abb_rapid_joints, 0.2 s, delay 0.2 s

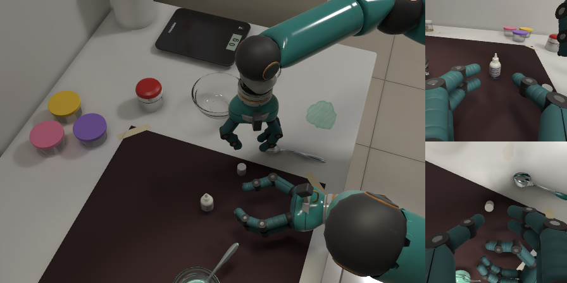R joints 136 32 -83 58 104 -94 -151, 612 17 99, 1 0 -100, -89 -45 -1, 32, tips 0 -25 146, 12 24 147, -12 24 147. L joints 147 41 -135 132 -159 99 60, 582 126 62, 97 12 -21, 13 -99 0, 44, tips 0 31 146, 12 -30 147, -12 -30 147. Torso joints 283. Camera 482 519 852, 22 -52 -82, -94 -35 -3
T_ROB_R: MoveAbsJ [136.1,31.5,-82.7,57.7,103.7,-93.6,-151.1], vmax, fine, tool0;
T_ROB_R: g_MoveTo 32.2;
T_ROB_R: Set_thumb [0.0,-25.3,145.5];
T_ROB_R: Set_index [11.5,23.9,146.5];
T_ROB_R: Set_middle [-11.5,24.1,146.6];
T_ROB_L: MoveAbsJ [147.4,40.8,-135.1,131.6,-158.8,98.7,60.0], vmax, fine, tool0;
T_ROB_L: g_MoveTo 43.8;
T_ROB_L: Set_thumb [0.0,31.1,145.6];
T_ROB_L: Set_index [11.5,-29.7,146.6];
T_ROB_L: Set_middle [-11.5,-29.9,146.7];
Set_torso [282.6];

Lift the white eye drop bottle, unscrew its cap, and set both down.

T_ROB_R: MoveAbsJ [137.9,35.5,-80.8,62.5,104.7,-96.7,-149.3], vmax, fine, tool0;
T_ROB_R: g_MoveTo 32.7;
T_ROB_R: Set_thumb [0.0,-25.4,145.5];
T_ROB_R: Set_index [11.5,24.4,146.8];
T_ROB_R: Set_middle [-11.5,24.2,146.5];
T_ROB_L: MoveAbsJ [152.0,43.3,-132.5,136.6,-154.9,100.1,57.9], vmax, fine, tool0;
T_ROB_L: g_MoveTo 44.2;
T_ROB_L: Set_thumb [0.0,31.2,145.6];
T_ROB_L: Set_index [11.5,-29.8,146.6];
T_ROB_L: Set_middle [-11.5,-29.4,146.4];
